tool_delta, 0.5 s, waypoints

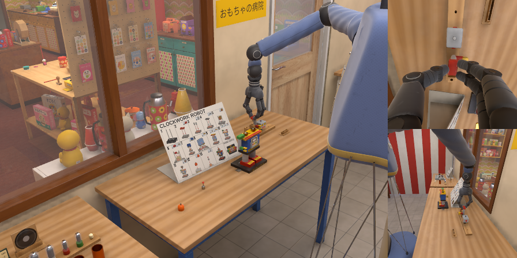R 299 858 1994, 0 100 1, 70 1 -71, 16, tips 0 -19 176, 15 20 177, -15 19 178. Base. Camera 1000, -2 42 91, 100 5 0

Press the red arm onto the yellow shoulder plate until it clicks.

R543542410499500500485t500525488i500480492m500477491 B500500500
